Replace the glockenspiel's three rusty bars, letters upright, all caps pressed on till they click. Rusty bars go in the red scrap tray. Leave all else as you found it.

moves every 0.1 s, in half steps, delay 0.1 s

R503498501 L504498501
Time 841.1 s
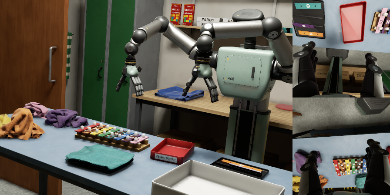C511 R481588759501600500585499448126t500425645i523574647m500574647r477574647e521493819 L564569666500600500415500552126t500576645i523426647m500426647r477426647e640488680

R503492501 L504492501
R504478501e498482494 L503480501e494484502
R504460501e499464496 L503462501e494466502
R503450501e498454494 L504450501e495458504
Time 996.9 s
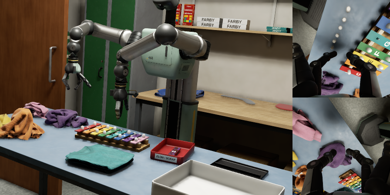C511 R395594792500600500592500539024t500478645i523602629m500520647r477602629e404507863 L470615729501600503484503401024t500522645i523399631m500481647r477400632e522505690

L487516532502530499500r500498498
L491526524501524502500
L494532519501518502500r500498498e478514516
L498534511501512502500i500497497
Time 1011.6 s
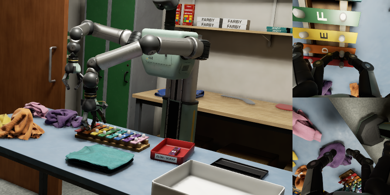C511 R395594792500600500592500539024t500478645i523602629m500520647r477602629e404507863 L437623694502600504454505411011t500517645i523405635m500488647r477405636e505519704

hold
hold
hold
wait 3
L504496501t500499500m500502500r500498499
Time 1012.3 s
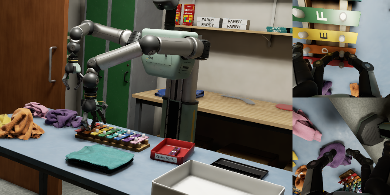C511 R395594792500600500592500539024t500478645i523602629m500520647r477602629e404507863 L437623694502600504454505411011t500517645i523405635m500488647r477405636e505519704

Lt500499500m500501500r500499500
L504496501t500501500m500499500
L503496501t500501500
L503496501t500502500m500499500
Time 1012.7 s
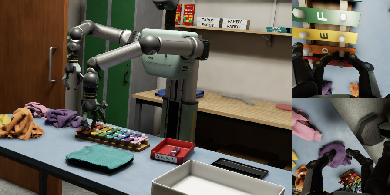C511 R395594792500600500592500539024t500478645i523602629m500520647r477602629e404507863 L438623694502600504454505411013t500517645i523405635m500487647r477405636e505519704

Lt500502500m500498500
Lt500505500i500499500m500495500
Lt500504500i500496497m500494500r500495496
Lt500502500i500495496
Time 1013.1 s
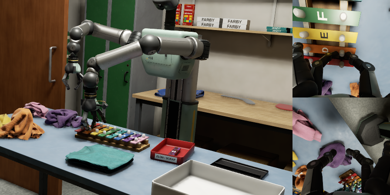C511 R395594792500600500592500539024t500478645i523602629m500520647r477602629e404507863 L437623694502600504454505411019t500520645i523403634m500484647r477406636e505519704

L504496501i500496496
L504484501i500496497r500495496
L504468501r500496496
L513460508500502500500m500500499
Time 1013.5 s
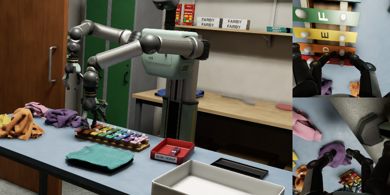C511 R395594792500600500592500539024t500478645i523602629m500520647r477602629e404507863 L437621694502600504454504411024t500522645i523398630m500480647r477400632e505518704

L527462518500508500500r500497497
L552476535500514500500
L577490554500520500500
L593496568501526502500
